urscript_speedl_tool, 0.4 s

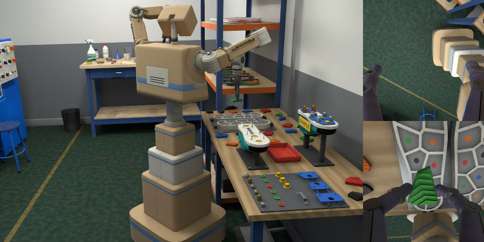R 326 505 2050, 0 100 0, -6 0 -100, 33, tips 0 -25 146, 0 25 146. L -103 265 2462, 0 100 0, 68 0 -73, 126, tips 0 75 146, 0 -74 147. Base. Camera 649, -1 30 95, 100 2 0

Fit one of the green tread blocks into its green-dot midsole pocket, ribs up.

speedl(in_tool([-0.103, 0.069, 0.157, 0.00, -0.01, 0.40]), a=5) # right
rq_move(219) # right
set_thumb([0.000, 0.000, 0.000]) # right
set_index([0.000, 0.000, 0.000]) # right
speedl(in_tool([0.000, 0.000, 0.000, 0.00, 0.00, 0.00]), a=5) # left
rq_move(0) # left
set_thumb([0.000, 0.000, 0.000]) # left
set_index([0.000, 0.000, 0.000]) # left
set_base([0.000, 0.000, 0.000])
